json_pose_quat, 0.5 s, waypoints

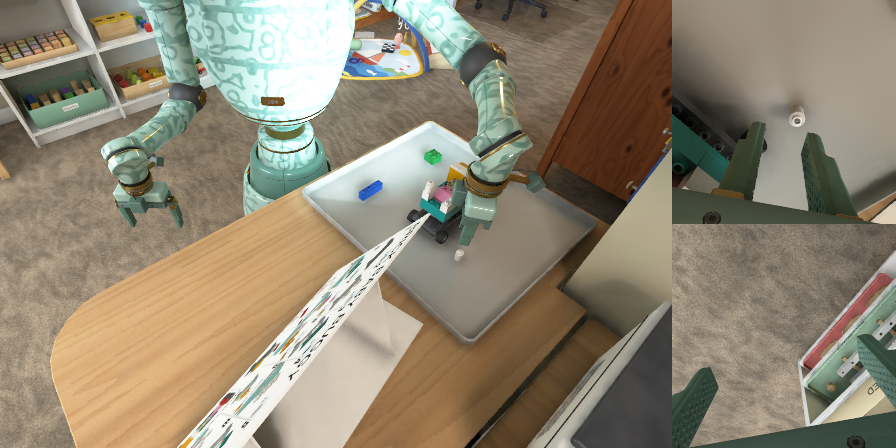R 372 -294 677, 0 0 -100, 0 100 0, 110. L 540 417 853, -1 -1 -100, 97 -23 0, 30. Base. Camera 1057 169 1440, -67 0 -74, -2 100 1
{"right": {"position": [0.372, -0.294, 0.677], "rotation": [0.000, 0.000, -1.000, 0.000], "gripper": 0.110}, "left": {"position": [0.540, 0.417, 0.853], "rotation": [0.001, 0.785, 0.619, -0.005], "gripper": 0.030}, "base": [0.000, 0.000, 0.000]}

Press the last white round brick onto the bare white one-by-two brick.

{"right": {"position": [0.372, -0.294, 0.676]}, "left": {"position": [0.550, 0.417, 0.830], "rotation": [0.002, 0.814, 0.580, 0.001]}}
